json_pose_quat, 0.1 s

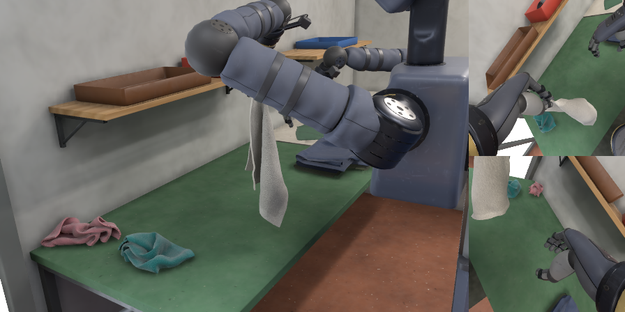R 450 -271 283, 0 0 -100, 87 50 0, 52, tips 15 13 125, 21 81 126, 4 80 125, -12 81 122, -27 83 110. L 452 -5 432, 0 0 -100, -89 45 0, 0, tips 14 -42 124, 22 -52 126, 8 -52 127, -13 -47 122, -28 -49 109. Base. Camera -128 993 647, 53 -79 -32, -84 -54 -5
{"right": {"position": [0.450, -0.271, 0.283], "rotation": [0.000, -0.500, -0.866, 0.001], "gripper": 0.052, "thumb": [0.015, 0.013, 0.125], "index": [0.021, 0.081, 0.126], "middle": [0.004, 0.080, 0.125], "ring": [-0.012, 0.081, 0.122], "little": [-0.027, 0.083, 0.110]}, "left": {"position": [0.452, -0.005, 0.432], "rotation": [0.001, -0.524, 0.852, 0.000], "gripper": 0.000, "thumb": [0.014, -0.042, 0.124], "index": [0.022, -0.052, 0.126], "middle": [0.008, -0.052, 0.127], "ring": [-0.013, -0.047, 0.122], "little": [-0.028, -0.049, 0.109]}, "base": [0.000, 0.000, 0.000]}

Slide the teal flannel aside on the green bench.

{"right": {"position": [0.450, -0.269, 0.283], "ring": [-0.013, 0.082, 0.122]}, "left": {"position": [0.452, -0.005, 0.431], "rotation": [0.001, -0.525, 0.851, -0.001], "thumb": [0.022, -0.086, 0.097], "index": [0.018, -0.023, 0.112], "middle": [0.005, -0.038, 0.118], "little": [-0.028, -0.050, 0.109]}}
